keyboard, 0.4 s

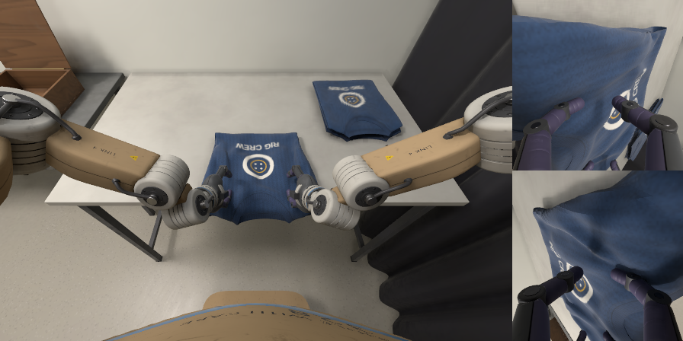R 100 528 347, -21 69 70, 0 71 -70, 34, tips 0 -26 146, 0 24 146. L -81 529 347, 22 69 69, 0 -71 71, 34, tips 0 26 146, 0 -24 146. Base. Head 0 53. Camera 565, 0 80 60, 100 0 0

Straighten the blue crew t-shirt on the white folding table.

R> s6 z6 L> s6 z6
